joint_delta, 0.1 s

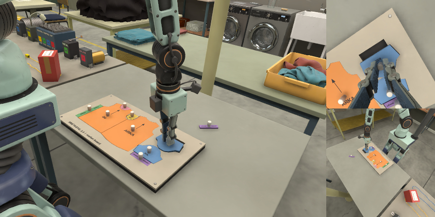R joints 41 40 7 126 -4 8 -14, 372 -212 38, 13 0 -99, -30 -95 -4, 12. Torso joints 387. Base. Camera -113 -548 498, 68 51 -52, 63 -77 7

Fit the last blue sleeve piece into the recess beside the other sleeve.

R493502495495501509503488 B500500500
